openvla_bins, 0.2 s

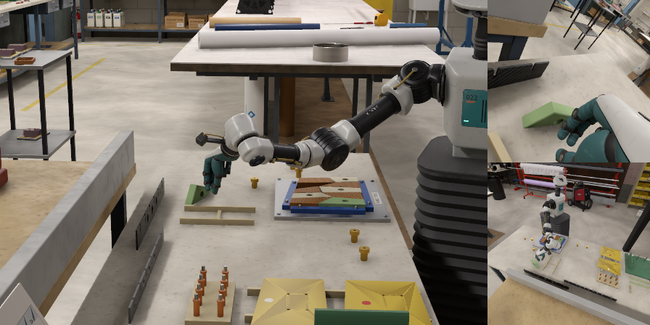R -83 69 2166, -11 94 31, -42 -33 85, 9, tips 15 35 124, 24 59 126, 6 59 126, -10 40 66, -21 39 59. Base. Camera 1473, 1 -96 -27

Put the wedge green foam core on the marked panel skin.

121 131 140 128 129 130 25 128 128 128 128 128 128 128 128 128 128 128 128 128 128 128 128 128 128
